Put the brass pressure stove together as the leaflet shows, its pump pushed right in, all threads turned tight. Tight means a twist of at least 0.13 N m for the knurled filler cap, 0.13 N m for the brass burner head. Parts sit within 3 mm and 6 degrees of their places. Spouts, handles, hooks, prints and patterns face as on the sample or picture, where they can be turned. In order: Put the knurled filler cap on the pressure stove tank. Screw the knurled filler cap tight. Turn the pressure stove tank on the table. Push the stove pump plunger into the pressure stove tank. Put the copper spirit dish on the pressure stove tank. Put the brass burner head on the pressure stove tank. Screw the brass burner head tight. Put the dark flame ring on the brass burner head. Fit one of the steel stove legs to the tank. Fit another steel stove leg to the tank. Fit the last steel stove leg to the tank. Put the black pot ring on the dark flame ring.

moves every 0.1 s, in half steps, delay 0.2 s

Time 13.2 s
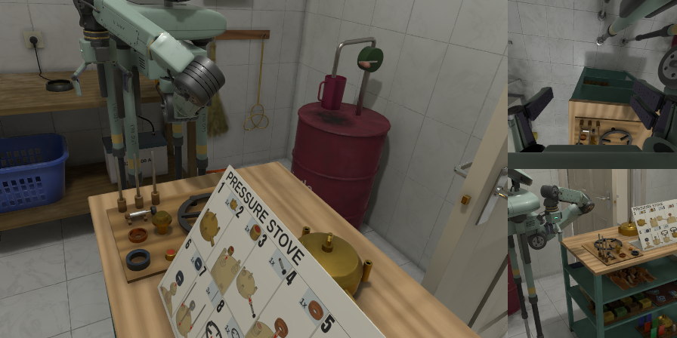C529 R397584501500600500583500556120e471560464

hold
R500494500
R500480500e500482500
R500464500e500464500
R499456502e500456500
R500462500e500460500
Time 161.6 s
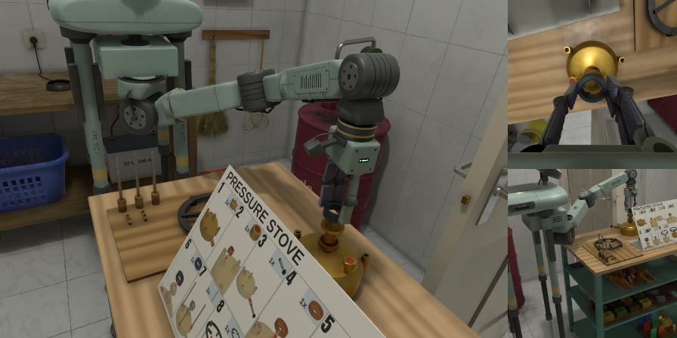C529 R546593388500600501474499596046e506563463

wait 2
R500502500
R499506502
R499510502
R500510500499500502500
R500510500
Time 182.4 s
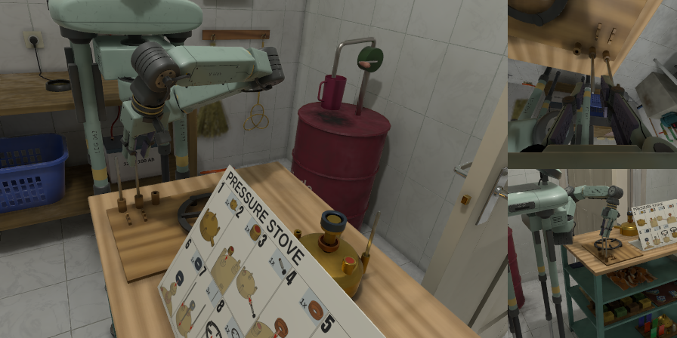C529 R437599437470590532428500431027e510557489

R492520507
R497510503
hold
R500500500
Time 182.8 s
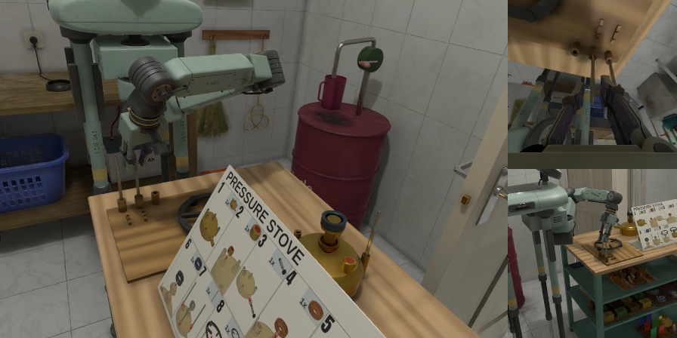C529 R435605439470590532428500431027e510558490

hold
R500500500500500500473
hold
hold
hold
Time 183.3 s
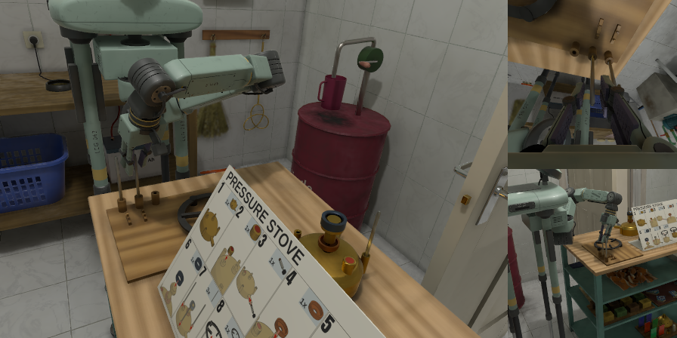C529 R435605439470590531428500431022e510558490

hold
hold
hold
hold
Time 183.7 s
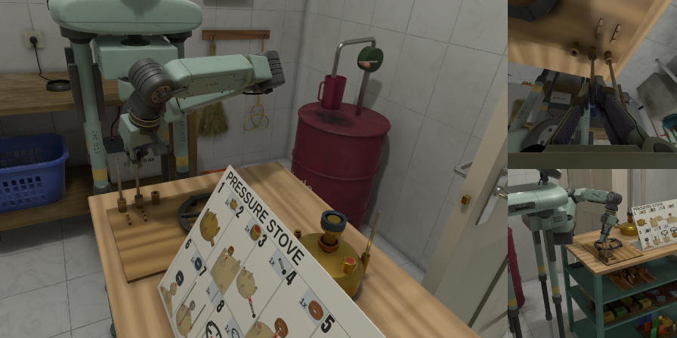C529 R435605439470590531428500431007e510558490

R500496500
R500476500
R500454500
R500438500500496500500e502504492
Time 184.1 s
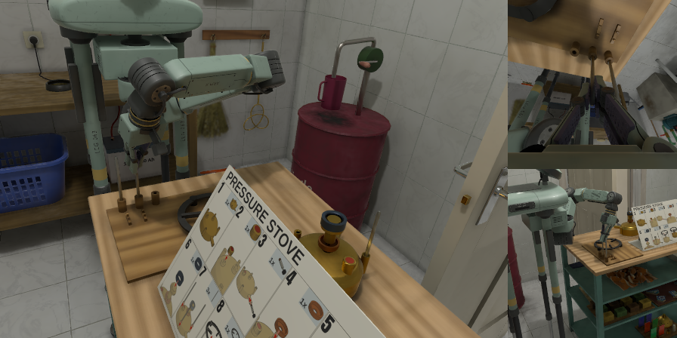C529 R435603439470590532428500431006e510557490

R503428497500492500500e504508491
R515416491500480500500e497488512
R529410485502470501500
R547412475502464501500
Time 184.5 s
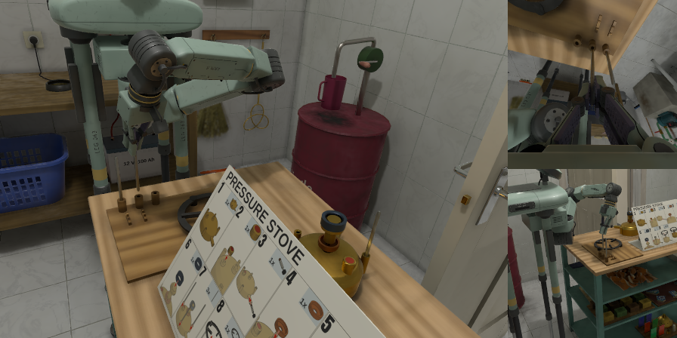C529 R437588438468590528433500425006e509556490

R562422467500462500500
R572436458500462500500
R578446454500462500500e503506497
R584458451500462500500e508512488
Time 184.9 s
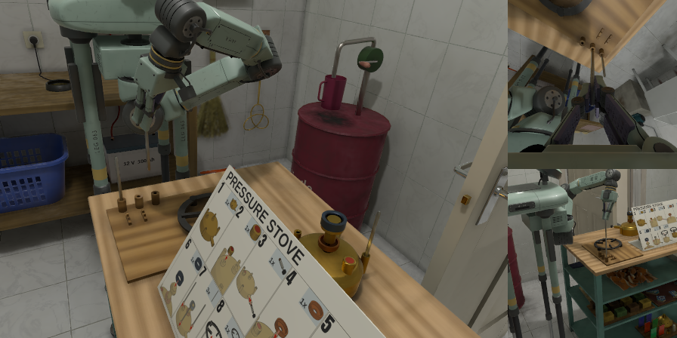C529 R449571431461590519456500410006e506549497

R589466446500464500500e500500491
R592472443501462498500e493488492
R592478443501462498500
R590486442499462497500
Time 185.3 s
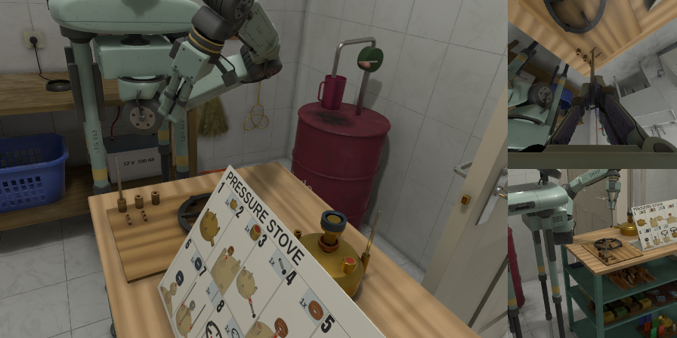C529 R467562420456590508482500402006e507550494

R594490440499462497500
R593494437499462497500
R590500438498462499500
R591504436498460499500
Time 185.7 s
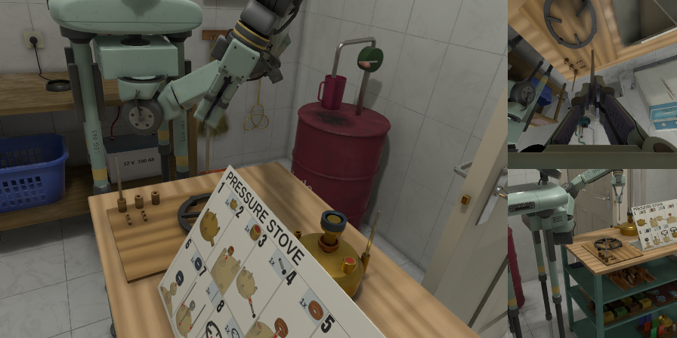C529 R487560408456590496509500400006e505548489

R589508435501462498500
R590514433501462498500
R587520434499462497500
R585526434499462497500
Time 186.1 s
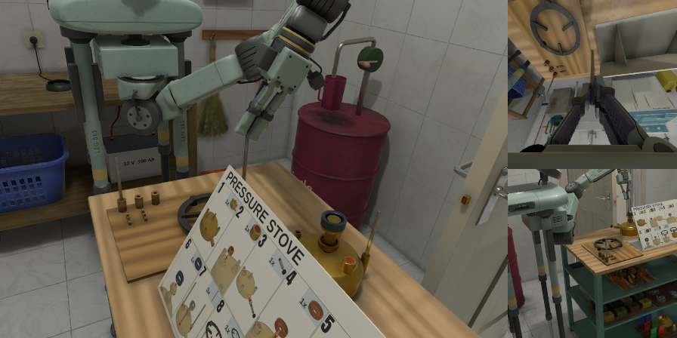C529 R506561395458590485536501407006e504548479

R585532431499460497500
R580542431499462497500
R576550436499462497500
R567562441499462497500
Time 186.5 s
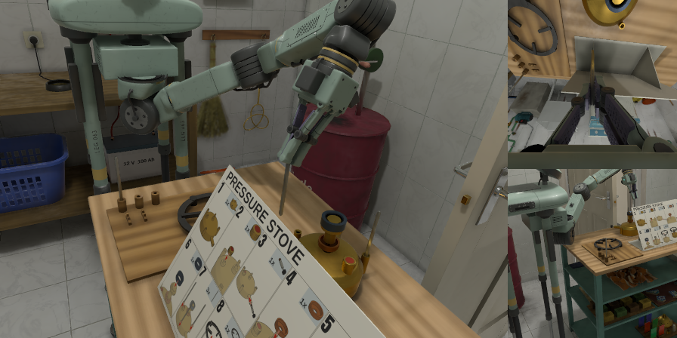C529 R523567381464590474560501420006e502551466

R555572446499464497500
R540572461501468498500
R522564477500474500500
R509548489498484499500
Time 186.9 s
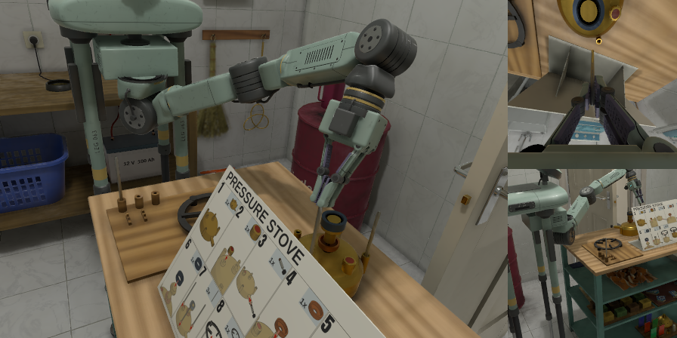C529 R535580371472590466579501438006e503557461

R504532495498492499500
R501514498
hold
hold
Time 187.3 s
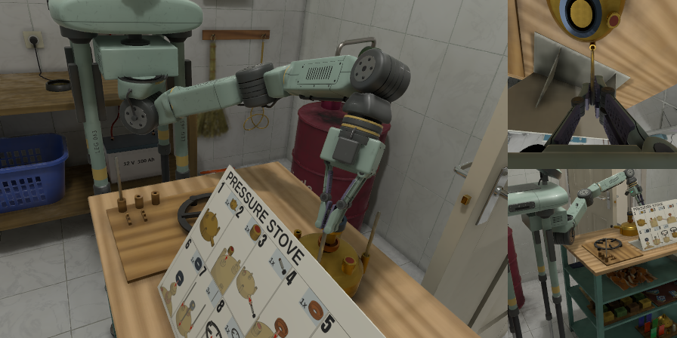C529 R536588369476590463583500445006e506560465

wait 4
R500504500
R501508498
R501510498
R500510500
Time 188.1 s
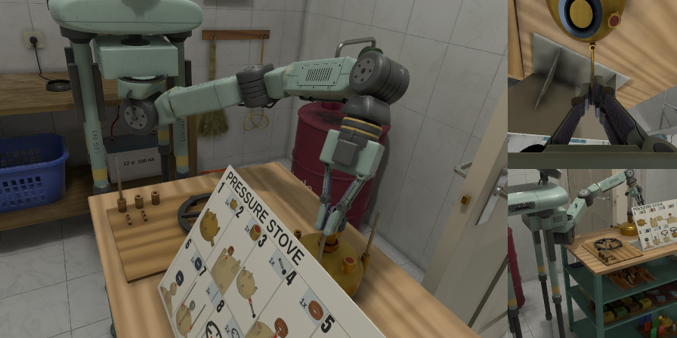C529 R536589369476590463583500445006e506560465

R500510500503500499500
R500510500
R500510500
R500510500
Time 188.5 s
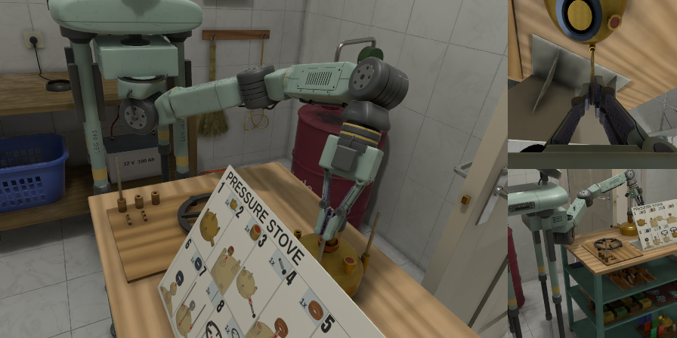C529 R536591369476590464583500444006e506561465

R500510500
R500510500
R502512501
R502512501
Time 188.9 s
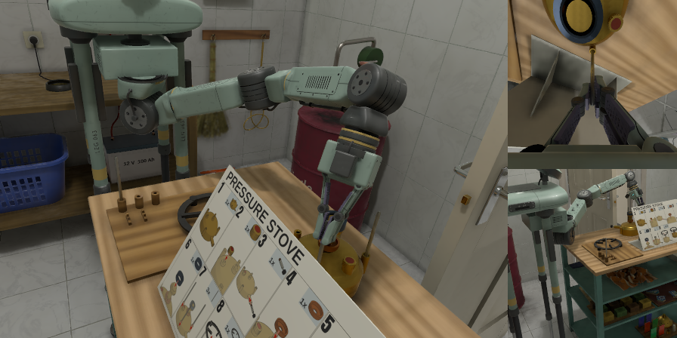C529 R536593369476590464583500444006e507562466

R500510500
R500510500
R500510500
R500512500
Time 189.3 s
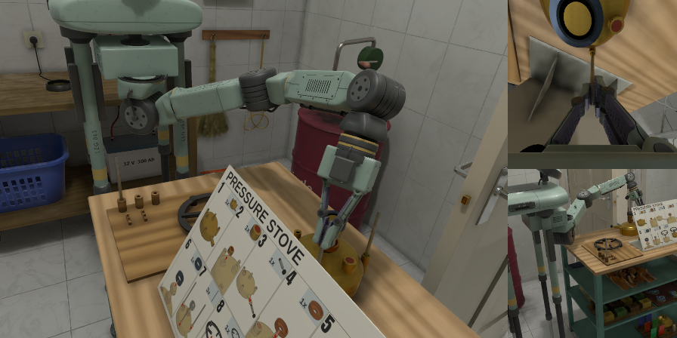C529 R536595369476590464583500445006e508563467

R500512500
R500510500
R500510500
R500510500
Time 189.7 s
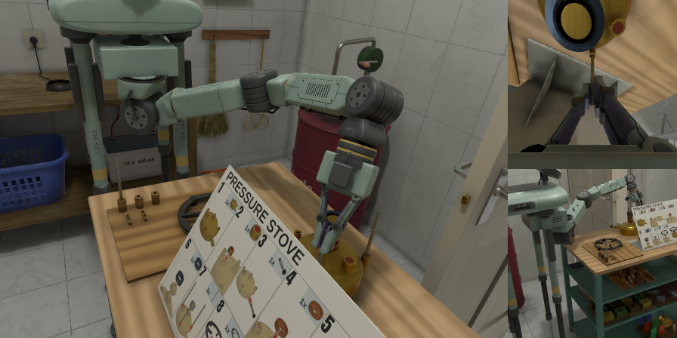C529 R536598369476590464583500444006e508564468

R500510500
R500510500
R499510502
R500510500
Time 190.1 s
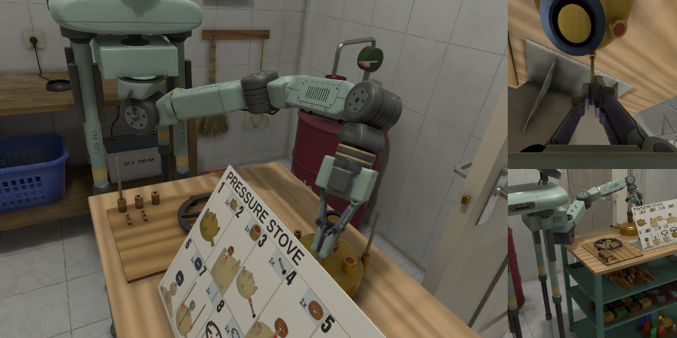C529 R536600369476590464583500444006e509565468

R500508500
hold
hold
hold
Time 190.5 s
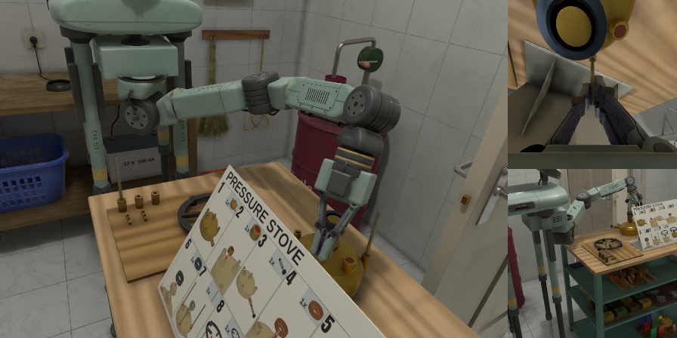C529 R536601369476590464583500445006e509566469

R500500500
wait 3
R500500500500500500521
hold
hold
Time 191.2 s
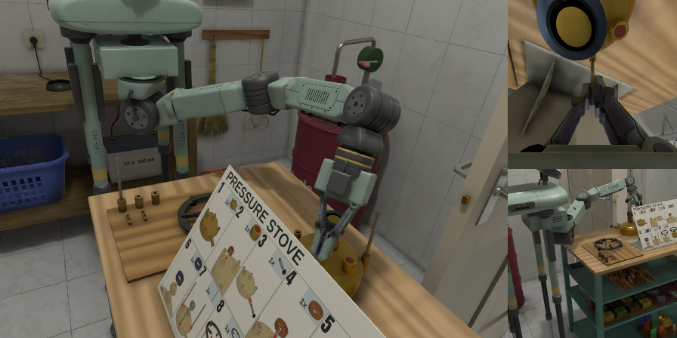C529 R536601369476590464583500444007e509566469

hold
hold
hold
R502492501
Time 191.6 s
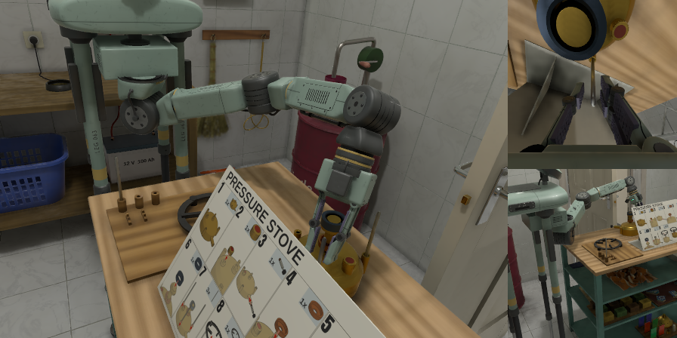C529 R536601369476590464583500444027e509566469

R504470506
R502446514500502500500
R495426524500506500500
R481428537500510500500
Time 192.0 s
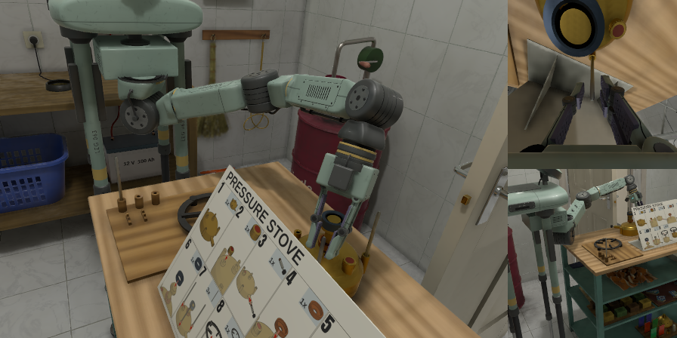C529 R537596370476590464583500444027e508563468

R453450555500516500500
R431474569500522500500
R418488573500524500500e518504590
R414494573499524502500e518514581
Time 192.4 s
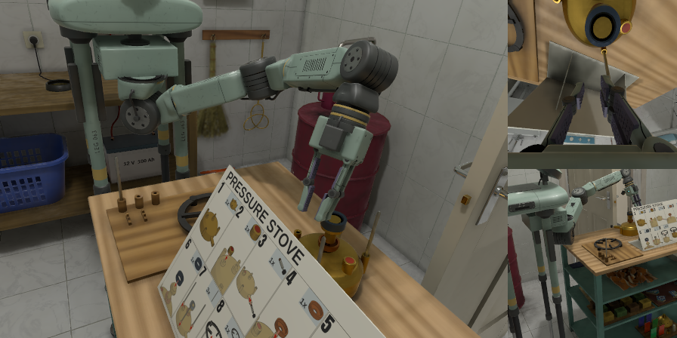C529 R528584381473590467576500435027e509557479

R415500569499522502500e511514576
R414502568501522503500
R413504566501524503500
R409504564501524503500
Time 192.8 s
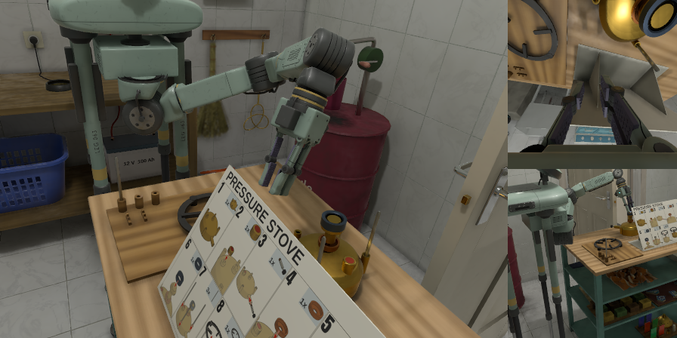C529 R510584396468590471565499424027e511559497

R410504562502524501500
R406506560502524501500
R405506558501524503500
R403506557501524503500
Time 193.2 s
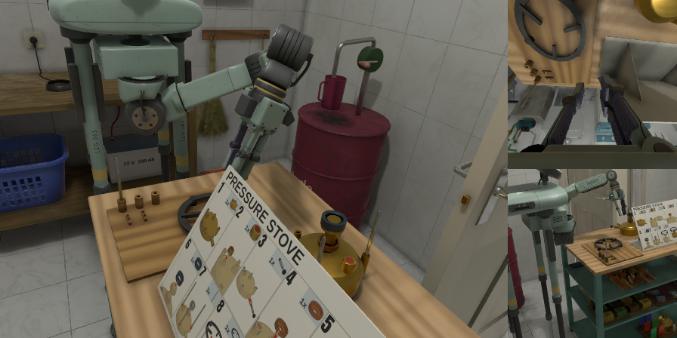C529 R491585409464590477552499414027e510559508

R402506554501524503500
R401506552501524503500e501512522
R401508549499522502500e501512512
R398508545499522502500
